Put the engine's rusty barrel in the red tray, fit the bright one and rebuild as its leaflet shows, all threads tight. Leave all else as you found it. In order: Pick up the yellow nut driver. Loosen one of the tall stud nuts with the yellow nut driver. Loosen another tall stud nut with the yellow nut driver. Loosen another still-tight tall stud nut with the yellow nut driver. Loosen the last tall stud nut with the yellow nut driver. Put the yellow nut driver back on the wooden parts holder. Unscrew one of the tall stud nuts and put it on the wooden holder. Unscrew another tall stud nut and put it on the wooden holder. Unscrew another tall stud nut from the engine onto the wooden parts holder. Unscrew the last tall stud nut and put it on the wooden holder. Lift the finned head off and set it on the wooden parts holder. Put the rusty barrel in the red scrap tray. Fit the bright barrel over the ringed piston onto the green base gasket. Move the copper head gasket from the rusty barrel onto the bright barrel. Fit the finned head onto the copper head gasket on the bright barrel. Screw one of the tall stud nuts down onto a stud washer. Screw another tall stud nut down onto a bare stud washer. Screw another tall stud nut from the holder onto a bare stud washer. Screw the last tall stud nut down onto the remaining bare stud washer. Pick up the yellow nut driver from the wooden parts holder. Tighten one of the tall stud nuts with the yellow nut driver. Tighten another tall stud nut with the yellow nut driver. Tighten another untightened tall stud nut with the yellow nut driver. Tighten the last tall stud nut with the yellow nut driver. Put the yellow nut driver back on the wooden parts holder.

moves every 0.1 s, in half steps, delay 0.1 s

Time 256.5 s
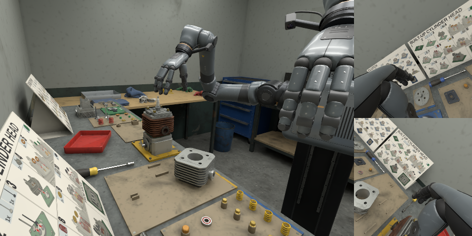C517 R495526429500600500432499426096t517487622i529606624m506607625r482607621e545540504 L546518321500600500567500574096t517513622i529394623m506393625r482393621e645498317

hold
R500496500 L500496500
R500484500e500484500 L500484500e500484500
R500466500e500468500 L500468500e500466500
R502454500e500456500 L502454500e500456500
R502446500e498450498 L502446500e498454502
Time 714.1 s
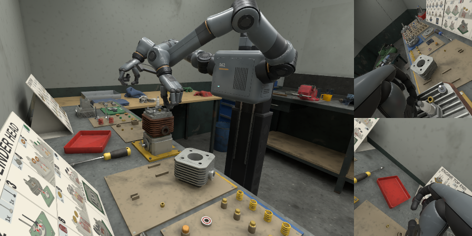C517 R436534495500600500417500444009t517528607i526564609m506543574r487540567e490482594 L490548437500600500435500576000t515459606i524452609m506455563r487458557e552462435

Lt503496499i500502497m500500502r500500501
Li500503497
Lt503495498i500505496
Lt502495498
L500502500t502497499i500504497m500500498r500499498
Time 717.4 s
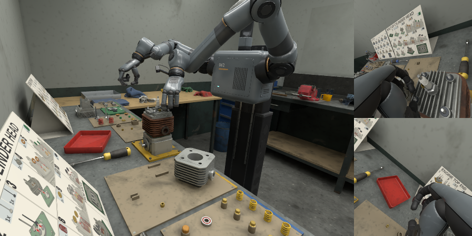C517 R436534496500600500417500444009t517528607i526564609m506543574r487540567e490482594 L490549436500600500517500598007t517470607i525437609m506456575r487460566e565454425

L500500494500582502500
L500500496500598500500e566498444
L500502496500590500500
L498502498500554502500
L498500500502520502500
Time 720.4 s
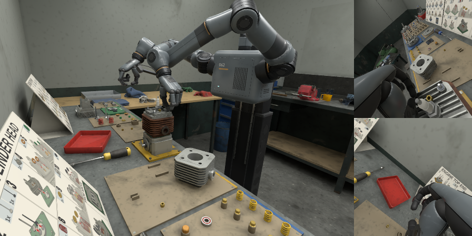C517 R436534495500600500417500444009t517528607i526564609m506543574r487540567e490482594 L490549437500600500435500576000t516463607i524448609m506455564r487458557e552462435

L498494500t503496498i500505497r500499499
L500494500
L500494500t502495498i500506496
Lt501494497i499507495
hold
Lt501493497i499508495
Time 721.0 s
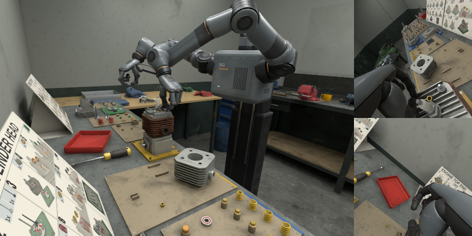C517 R436534495500600500417500444009t517528607i526564609m506543574r487540567e490482594 L490548437500600500434500575000t517463608i524448610m506455563r486457556e552462435

Lt501495498i500506497
Lt500499499i500502499
Lt500501500i500499500
Lt500502500i500498500
L500500502t500503500i500497500
Lt500505500i501493499m500501503r500501503
Lt500508500i501490499m500500506r500501505
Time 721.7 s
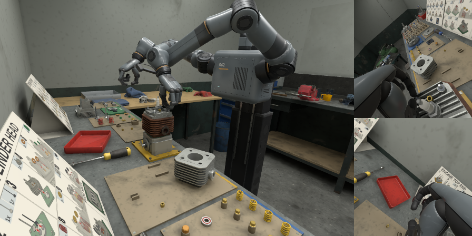C517 R436534496500600500417500444009t517528607i526564609m506543574r487540567e490482594 L490548437500600500434500575000t517466607i525444610m506455564r486457557e552462435

Lt500505500m500500506r500501505
Lm500500506r500501505
Lm500500505r500501505
Lm500501504r500501505
Lm500501503
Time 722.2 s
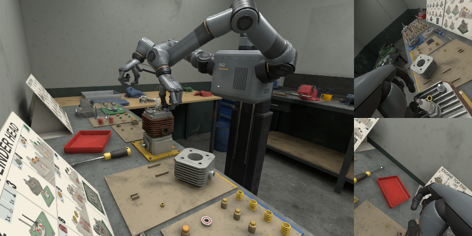C517 R436534495500600500417500444009t517528607i526564609m506543574r487540567e490482594 L490548437500600500434500575009t517471607i525436609m506456573r487459564e552462435

hold
Lm500500501
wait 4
L500500500
hold
hold
L500488500500506500500
L500478500500512500500
L500484500500528500500
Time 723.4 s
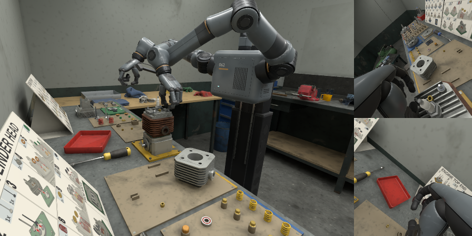C517 R436534495500600500417500444009t517528607i526564609m506543574r487540567e490482594 L490545437500600500438500578009t517471607i525436609m506456575r487459567e553461434

L502494498500546500500
L502500498500558502500e529474486
L502500496500560502500
L502500496500560500500
L500500498500562500500
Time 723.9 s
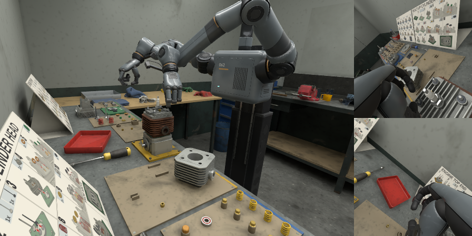C517 R436534495500600500417500444009t517528607i526564609m506543574r487540567e490482594 L490545436500600500484500599009t517471607i525436609m506456575r487459567e560455430

L500500498500562500500e538482475
L500502498500560502500
L498500498500554502500
L492500495500546500500
L479502492500538500500
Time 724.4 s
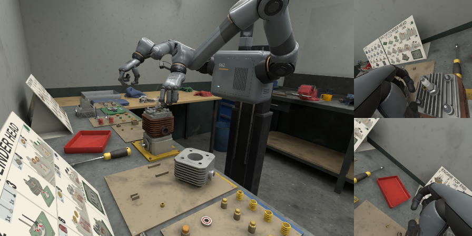C517 R436534495500600500417500444009t517528607i526564609m506543574r487540567e490482594 L489545436500600500537500593009t517471607i525436609m506456575r487459567e569452422

L467502491502530500500
L467502491502522500500e498506494
L471500492500518502500
L484500497500512502500
hold
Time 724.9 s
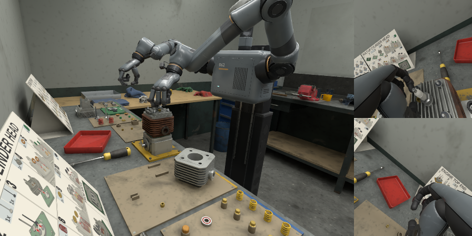C517 R436534496500600500417500444009t517528607i526564609m506543574r487540567e490482594 L482546434500600500555500583009t517471607i525436609m506456575r487459567e569454420

hold
hold
L500504500
L500508500
L500510500
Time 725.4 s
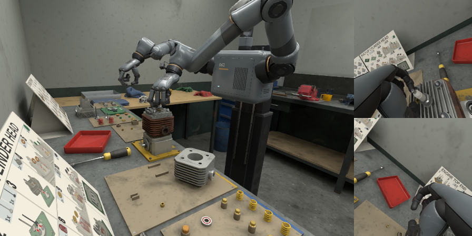C517 R436534495500600500417500444009t517528607i526564609m506543574r487540567e490482594 L482546434500600500555500583009t517471607i525436609m506456575r487459567e569455420

L500508500
L502508500
L502508500
L500506500
hold
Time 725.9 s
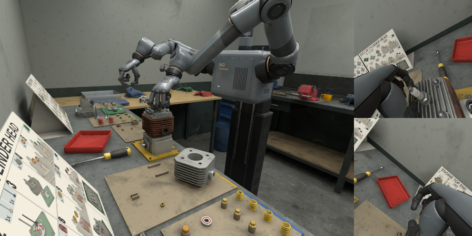C517 R436534495500600500417500444009t517528607i526564609m506543574r487540567e490482594 L482548434500600500555500583008t517471607i525436609m506456575r487459567e568456420

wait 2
L500506500
L500510500
L500500500
L502498498
hold
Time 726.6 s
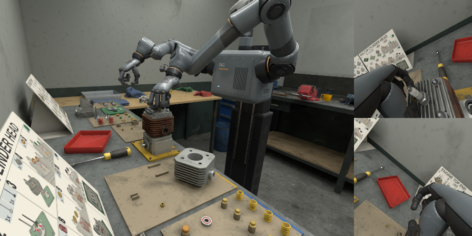C517 R436534496500600500417500444009t517528607i526564609m506543574r487540567e490482594 L482548434500600500555500583008t517471607i525436609m506456575r487459567e568456420

hold
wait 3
L500504500
L500510500
L500500500
Li500499501
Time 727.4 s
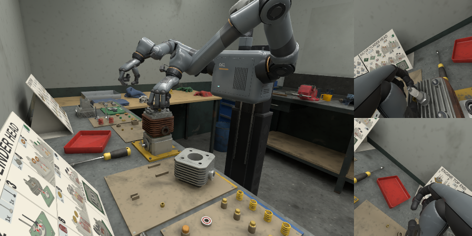C517 R436534496500600500417500444009t517528607i526564609m506543574r487540567e490482594 L481549434500600500555500583008t517471607i525437608m506456575r487459567e568456419

hold
hold
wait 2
L502498498500502500500t500499500i500501500
L502494498500506500500
L500494498500510500500
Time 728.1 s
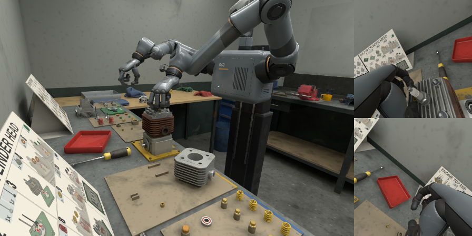C517 R436534495500600500417500444009t517528607i526564609m506543574r487540567e490482594 L482548434500600500556500583008t517471607i525437609m506456575r487459567e569456419

L500496500500514500500
L500500500500514500500
L500502500500514500500
L500500498500514500500
L502500498500514500500
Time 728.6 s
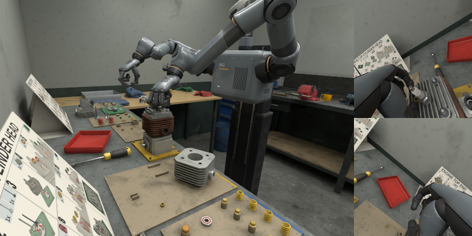C517 R436534495500600500417500444009t517528607i526564609m506543574r487540567e490482594 L482548434500600500566500575007t517470607i525437609m506456575r487459567e572456416

L502500500500514502500
L500502498500512502500
L500506498500510500500
L500510500
hold
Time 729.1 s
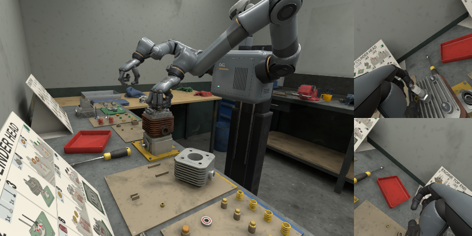C517 R436534495500600500417500444009t517528607i526564609m506543574r487540567e490482594 L482549433500600500574500567007t517470607i525437609m506456575r487459567e573457414

hold
hold
hold
L500504500
L500508500
L500510500
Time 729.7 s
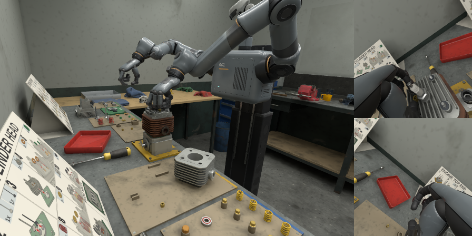C517 R436534495500600500417500444009t517528607i526564609m506543574r487540567e490482594 L482550433500600500574500567007t517470607i525437609m506456575r487459567e573458414

L502498500
hold
hold
hold
L500500500
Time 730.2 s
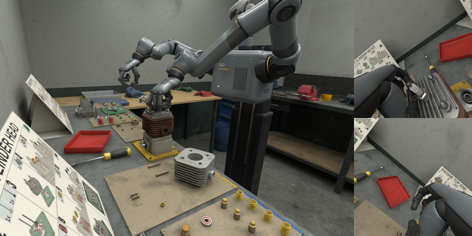C517 R436534495500600500417500444009t517528607i526564609m506543574r487540567e490482594 L482549433500600500574500567007t517470607i525437609m506456575r487459567e573457414

hold
L500502498
L500506498
L502512500
L502498500
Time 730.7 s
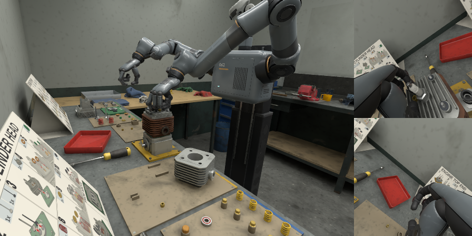C517 R436534496500600500417500444009t517528607i526564609m506543574r487540567e490482594 L481550434500600500574500567006t518470607i525437609m506456575r487459567e572458414

hold
Lt499501501
hold
L500500500
hold
hold
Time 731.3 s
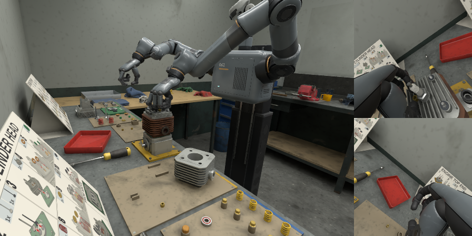C517 R436534495500600500417500444009t517528607i526564609m506543574r487540567e490482594 L482549433500600500574500567007t517470608i525437609m506456575r487459567e573458414

L500502500
hold
L500504502t500500499
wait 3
Lt500496500i500504500
Li500505500
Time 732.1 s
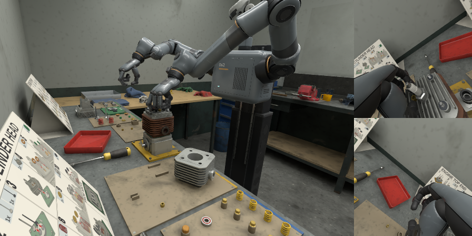C517 R436534495500600500417500444009t517528607i526564609m506543574r487540567e490482594 L481550434500600500574500567007t517470607i525438609m506456575r487459567e572458414

Li500505500
Lt500497501i500505500
Li500505500
Lt500501500i500501499
Lt500498498i500502498m500500498r500500498
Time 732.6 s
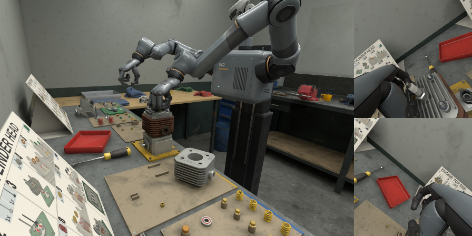C517 R436534496500600500417500444009t517528607i526564609m506543574r487540567e490482594 L481550434500600500574500567000t517467608i525444610m506456575r487459567e572458414

Lt500499498i500501498m500500497r500500497
Lt500497499i500502499m500500497
Lm500500497r500500497
L500500500i500502500m500500497
hold
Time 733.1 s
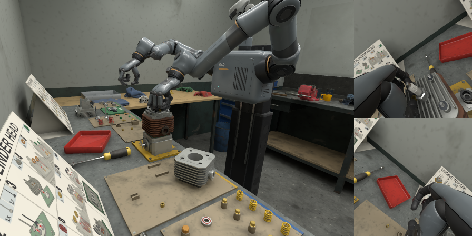C517 R436534496500600500417500444009t517528607i526564609m506543574r487540567e490482594 L481550434500600500574500567000t517466607i525444608m506456571r487459563e572458414

hold
hold
L500498500
L500496500
L500494498
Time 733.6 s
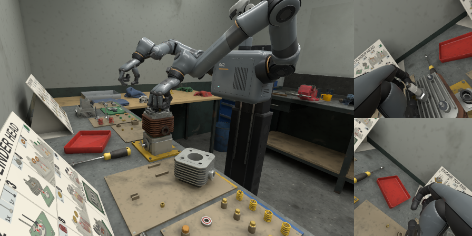C517 R436534495500600500417500444009t517528607i526564609m506543574r487540567e490482594 L481550434500600500574500567000t517466607i525445609m506456569r487459562e572458414

L502490498t501498499i500502499r500499499
L502486500t501498499
L502484500
L502484498500502500500
L500488498
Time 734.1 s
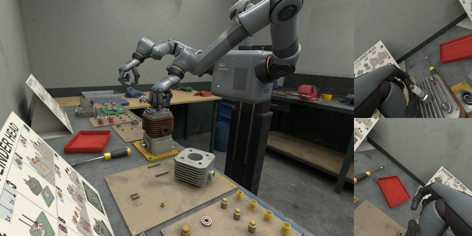C517 R436534495500600500417500444009t517528607i526564609m506543574r487540567e490482594 L482547433500600500574500567000t517466607i525445609m506456569r487458561e574457414

hold
hold
hold
L501490488
L502484472
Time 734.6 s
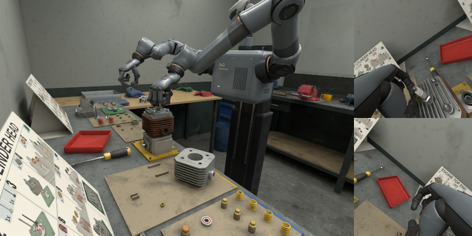C517 R436534495500600500417500444009t517528607i526564609m506543574r487540567e490482594 L482545433500600500575500566000t517466607i525445609m506456569r487458561e575456414

L501488440e525500484
L500500410e528508476
L501504390e530516471
L500506382500498500500e530520469
L500504382t501497499i500503499m500500499e524522472
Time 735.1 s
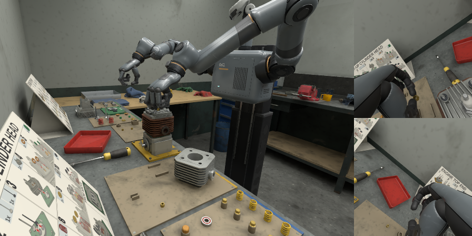C517 R436534495500600500417500444009t517528607i526564609m506543574r487540567e490482594 L481544408500600500574500567000t517466607i525445609m506456569r487458561e582459407

L500504384m500500498r500500499e520522476
L502506383t501496498m500500497r500500498e514524479
L502512383t501495498i500504498r500499497e506526481
L501528392m500500498e497532482
L500554406i500505498m500499498r500499498
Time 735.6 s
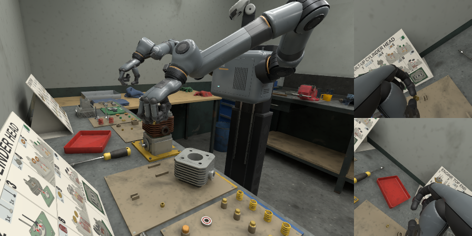C517 R436534495500600500417500444009t517528607i526564609m506543574r487540567e490482594 L482548377500600500574500567000t517465607i525445609m506456566r487458558e585466401

L498584434m500499498e486564475
L499604464e484572475
L501616486
L500614500
L500606504
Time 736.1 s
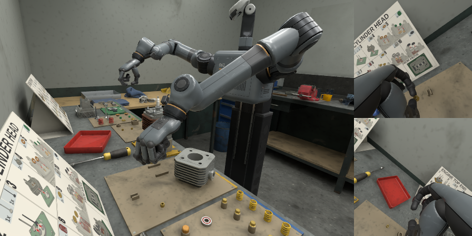C517 R436534495500600500417500444009t517528607i526564609m506543574r487540567e490482594 L482575367501600500574499567000t517466607i525446610m506455564r486457557e580484396

L498590504e480558496
L498568504e482544500
L500546502e490528501
L502522502i500504498m500500499r500500499e496518498
Lt501497499i500502499m500500501r500500501
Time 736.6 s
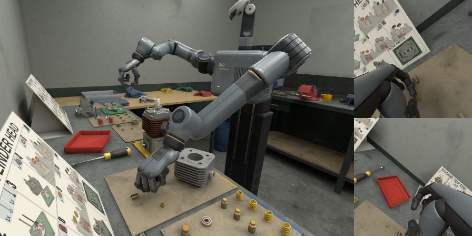C517 R436534495500600500417500444009t517528607i526564609m506543574r487540567e490482594 L481591367500600500574500567000t517466607i525446610m506455564r486457557e576494396

Lm500500502r500501502
Lm500501503r500501503
L498500500m500501503
L498504500
L500508500
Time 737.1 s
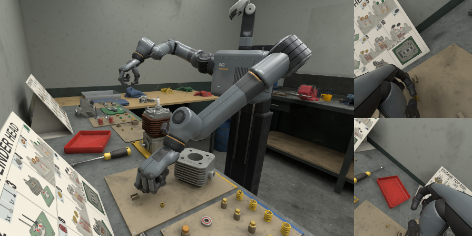C517 R436534495500600500417500444009t517528607i526564609m506543574r487540567e490482594 L481591367500600500574500567000t517466608i525446610m506456568r487458560e576495396

L502510500
L500510500m500500501r500501501
L500510500
L500512502
L500516500
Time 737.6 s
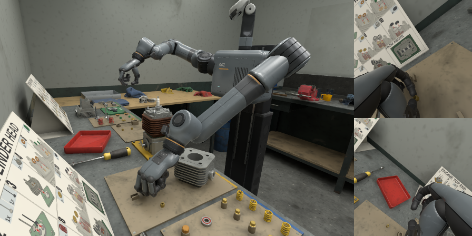C517 R436534496500600500417500444009t517528607i526564609m506543574r487540567e490482594 L481593367500600500574500567000t517465607i525445610m506456569r487459561e576497396

L500498500t501496499i500504498m500500499
Lm500499498r500499499
hold
Lt501496498r500499498
L502500500
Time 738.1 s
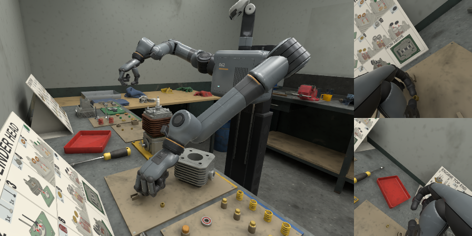C517 R436534495500600500417500444009t517528607i526564609m506543574r487540567e490482594 L481593367500600500574500567000t517465608i525445609m506455567r487458559e576497396

hold
Lt501498499i500502499
Lt500499500i500501500r500500501
Lt500501500i500499500
Lt500502500i500498500
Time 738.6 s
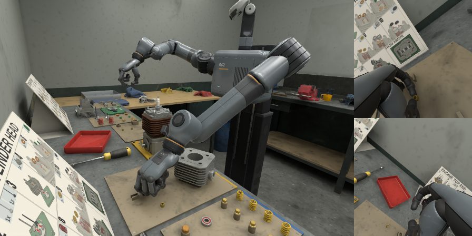C517 R436534495500600500417500444009t517528607i526564609m506543574r487540567e490482594 L481593367500600500574500567000t517466608i525445610m506455567r487458559e576497396

Lt500503500i500497500
Lt500503500i500497500
Lt500507501i501492500m500500502r500501502
Lt501504500m500501505r500501504
Lm500500505r500501505
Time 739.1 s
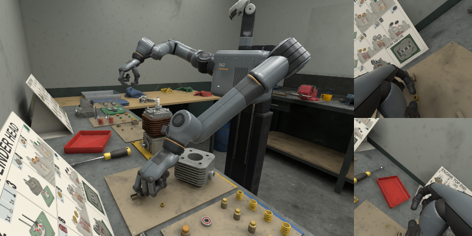C517 R436534495500600500417500444009t517528607i526564609m506543574r487540567e490482594 L481593367500600500574500567009t517472608i525438609m506456569r487459562e576497396

Li500497500m500500505r500501504
Li500497500r500501503
Lm500500502
Lm500500501r500500501
Li500497501
Li500497501
Li500497501
Li500496501
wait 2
L500482498
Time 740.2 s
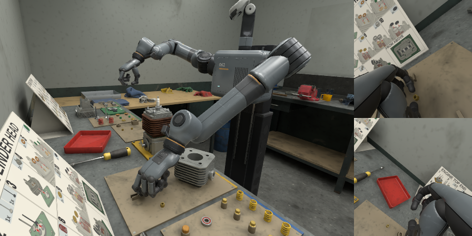C517 R436534496500600500417500444009t517528607i526564609m506543574r487540567e490482594 L481593367500600500574500567010t518472608i526436608m506456574r487460566e576497396

L500462498
L498436500i500501500
L500414502e516438505
L500400502i500502500e517434507
L502396500e519438508
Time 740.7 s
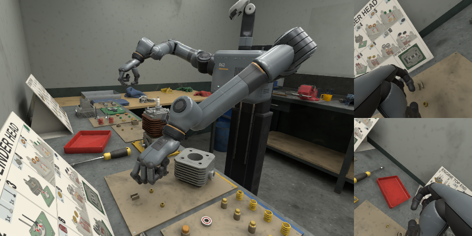C517 R436534495500600500417500444009t517528607i526564609m506543574r487540567e490482594 L481577367499600500574501567011t518472608i526434609m506456574r487460566e580484396

L500396500e521442510
L500398500e521448510
L508398501e527452510
L520400500e539456507
L544414500502504500500e558460501
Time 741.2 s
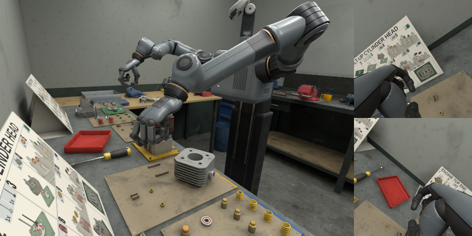C517 R436535495500600500417500444009t517528607i526564609m506543574r487540567e490482594 L483550367500600500574501567010t518472608i526435609m506456574r487460566e588470398

L568430500502508500500
L588452499500510498500
L596468498500510498500
L602476497500510498500
L602480497502510498500
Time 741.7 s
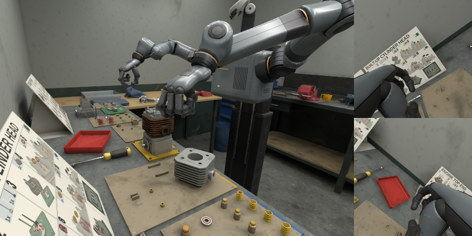C517 R436534495500600500417500444009t517528607i526564609m506543574r487540567e490482594 L503534367500600500579500561010t518472608i526435609m506456574r487460566e614466397

L596480498502510500500
L586482499500508500500
L566488498500506498500
L542492498502504498500
L520498498502502498500
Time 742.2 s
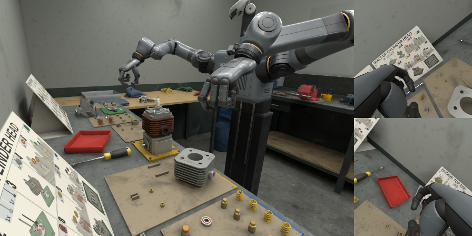C517 R437534495500600500417500444009t517528607i526564609m506543574r487540567e490482594 L525530367499600500583501556010t518472608i526435609m506456574r487460566e634471400

hold
hold
L500500500
hold
Rt499495505i501509504m500502505r500500501
Rt498476514i503530508m500511521r500502515
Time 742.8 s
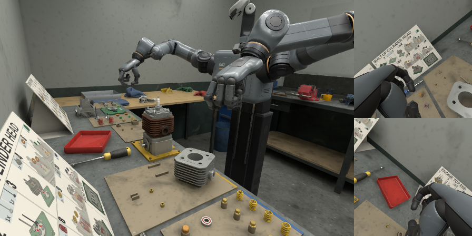C517 R436534495500600500417500444009t517528607i526565609m506543575r487540567e490482594 L527529367500600501584500555010t518472608i526435609m506456574r487460566e636472400

Rt499454511i505550503m500545539r499526541
Rt500446496i505549496m500577529r495562545
Rt501459485i504534489m500575508r493586518
Rt501478486i502517491
Rt500485490
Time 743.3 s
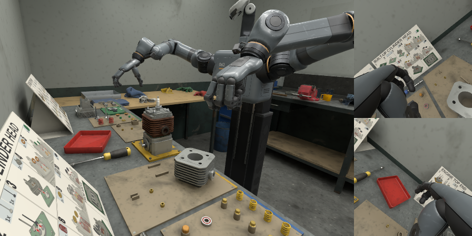C517 R436534495500600500417500444096t518480617i531626609m506623612r481613613e490482594 L527529367500600501584500555010t518472608i526435609m506456574r487460566e636472400

Ri500502499r499509495
hold
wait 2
Rt500499499
R504500496t500504502i500496503m500496503r500496504
R513498485t500507507i499491508m500491508r501490508
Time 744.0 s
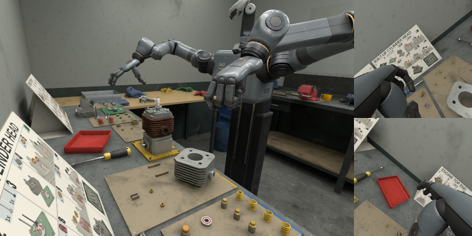C517 R436534495500600500417500444096t517464607i532629607m506630608r480630605e490482594 L527529367500600501584500555010t518472608i526435609m506456574r487460566e636472400

R524496470t500512509i499489509m500488509r501488510
R540496449t500510507i499489508m500489508r501492506
R552494431t500504503i500500499m500501499
R560494421t500498500i500502499m500502499
R565494416t500499500i500498502m500497502r500497502
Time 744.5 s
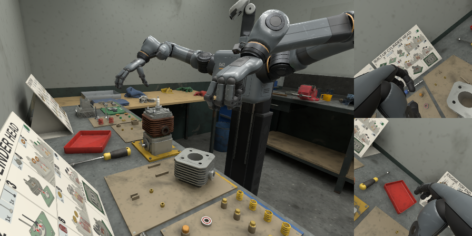C517 R446533483500600500417500444096t517475616i531619615m506621616r481618614e484486589 L527529367500600500584500555010t518472608i526435609m506456574r487460566e636472400

R567494416t500501500i500497503m500495504
R563494416t500503500i499495503m500496503e452530412
R560496421t500503501i500498501m500501500e462518411
R558498425500498502500t500503502i500496502m500498501 Le500492504
R554500427t500501500i500499500m500499500
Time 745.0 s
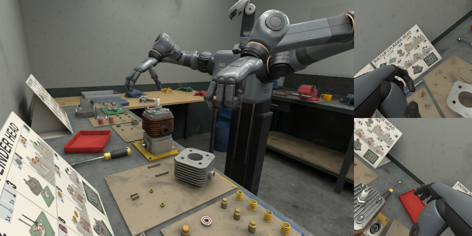C517 R465532458500600500417500444096t517478617i530615618m506617619r481616616e469495562 L527530367500600501584500555010t518472608i526435609m506456574r487460566e636471401

R552502427500500500500m500499501
R552508429
R549518434i500501500
R534540451
R520556472
